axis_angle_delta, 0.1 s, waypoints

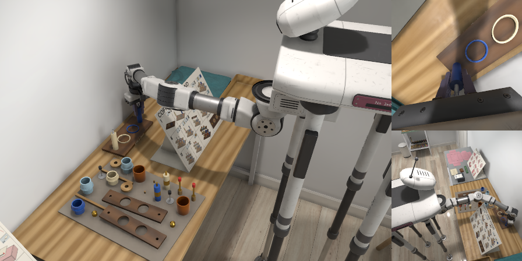R 854 -271 78, 0 0 -100, 56 83 0, 24. Base. Camera 217 1004 1126, 20 -74 -64, -96 -28 1

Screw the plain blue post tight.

position: 0.0 0.0 -0.1; rotation: -0.07 0.09 -0.99 0.5; gripper: 3.8
base: 0.0 0.0 0.0
